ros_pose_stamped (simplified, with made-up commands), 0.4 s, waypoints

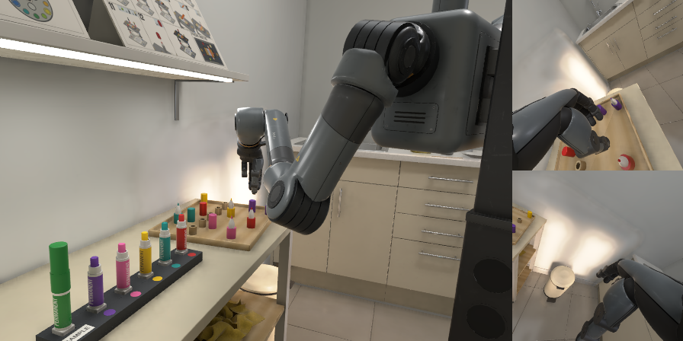R 380 -424 282, 0 -1 -100, 100 -1 0, 96, tips 17 -13 122, 29 106 123, 6 107 125, -18 107 121. L 502 76 115, -1 0 -100, -69 73 0, 31, tips 17 -23 124, 26 -70 125, 6 -70 125, -13 -40 67. Base. Camera -230 813 358, 69 -70 -18, -71 -71 4
right_pose: {position: {x: 0.3800, y: -0.4244, z: 0.2821}, orientation: {x: 0.710, y: 0.704, z: -0.002, w: 0.003}}
right_gripper: {position: 0.0960}
right_thumb: {thumb_x: 0.0168, thumb_y: -0.0127, thumb_z: 0.1219}
right_index: {index_x: 0.0291, index_y: 0.1060, index_z: 0.1235}
right_middle: {middle_x: 0.0056, middle_y: 0.1070, middle_z: 0.1246}
right_ring: {ring_x: -0.0180, ring_y: 0.1068, ring_z: 0.1211}
left_pose: {position: {x: 0.5017, y: 0.0756, z: 0.1151}, orientation: {x: 0.370, y: -0.929, z: -0.001, w: 0.005}}
left_gripper: {position: 0.0310}
left_thumb: {thumb_x: 0.0172, thumb_y: -0.0226, thumb_z: 0.1240}
left_index: {index_x: 0.0256, index_y: -0.0701, index_z: 0.1245}
left_middle: {middle_x: 0.0056, middle_y: -0.0701, middle_z: 0.1246}
left_ring: {ring_x: -0.0131, ring_y: -0.0403, ring_z: 0.0667}
base: {forward: 0.0000, left: 0.0000, turn_left: 0.000}

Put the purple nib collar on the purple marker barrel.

right_pose: {position: {x: 0.3799, y: -0.4245, z: 0.2819}, orientation: {x: 0.710, y: 0.704, z: -0.002, w: 0.002}}
left_pose: {position: {x: 0.5272, y: -0.0200, z: 0.0943}, orientation: {x: 0.331, y: -0.944, z: 0.002, w: -0.001}}
left_gripper: {position: 0.0311}
left_thumb: {thumb_x: 0.0176, thumb_y: -0.0224, thumb_z: 0.1241}
left_index: {index_x: 0.0256, index_y: -0.0703, index_z: 0.1245}
left_middle: {middle_x: 0.0056, middle_y: -0.0698, middle_z: 0.1240}
left_ring: {ring_x: -0.0132, ring_y: -0.0404, ring_z: 0.0666}
base: {forward: -0.0001, left: 0.0001, turn_left: 0.000}
